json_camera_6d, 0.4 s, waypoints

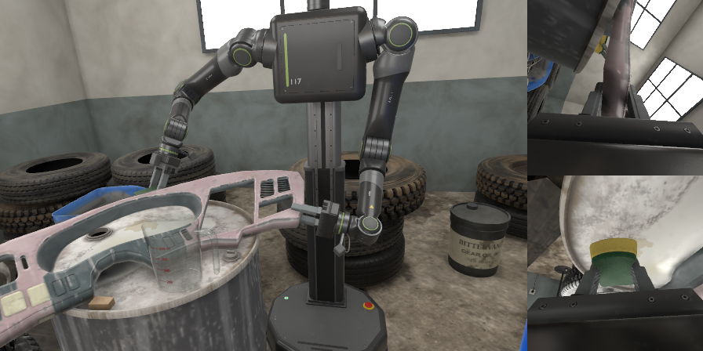R -355 47 1130, -31 95 -3, 66 20 -72, 44. L 91 105 995, -96 -22 18, 3 -70 -71, 33. Camera 1343, -7 -94 -32
{"right": {"position": [-0.355, 0.047, 1.130], "rotation": [0.682, 0.242, 0.690, 0.662, 0.197, -0.723], "gripper": 0.044}, "left": {"position": [0.091, 0.105, 0.995], "rotation": [-0.287, 0.679, -0.676, 0.027, -0.700, -0.714], "gripper": 0.033}}

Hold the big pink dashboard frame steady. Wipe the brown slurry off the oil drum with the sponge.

{"right": {"position": [-0.355, 0.041, 1.123], "rotation": [0.703, 0.253, 0.665, 0.638, 0.188, -0.747], "gripper": 0.042}, "left": {"position": [0.091, 0.106, 0.996], "rotation": [-0.288, 0.681, -0.673, 0.019, -0.698, -0.715], "gripper": 0.030}}
